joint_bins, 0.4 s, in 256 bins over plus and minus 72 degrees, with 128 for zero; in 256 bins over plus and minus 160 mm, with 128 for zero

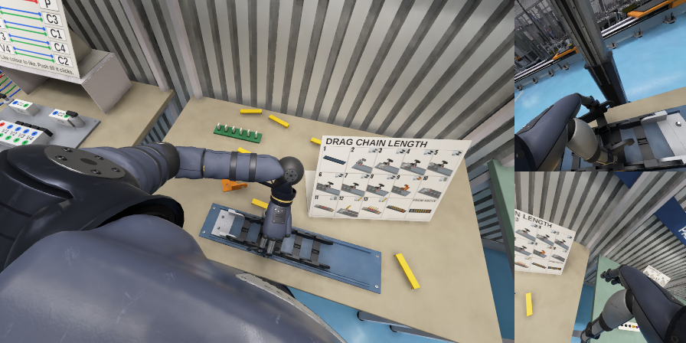R joints 88 97 -78 120 -100 65 -155, 442 -439 422, 0 0 -100, 100 0 0, 96, tips 15 -12 123, 21 106 124, 4 106 125, -13 107 122, -28 104 102. L joints 31 32 -67 101 80 -97 -85, 263 118 99, -14 16 -98, 87 50 -4, 85, tips 14 2 124, 24 -98 125, 6 -98 125, -10 -42 56, -22 -41 51. Torso joints 923. Base. Camera 107 37 759, 43 28 -86, 55 -84 0

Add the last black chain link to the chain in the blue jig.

128 128 128 128 128 128 128 255 128 128 128 128 128 128 128 128 128 128 128 128 128 128 128 135 99 125 106 125 128 135 186 128 128 128 128 128 128 128 128 128 128 128 128 128 128 128 128 128 128 128
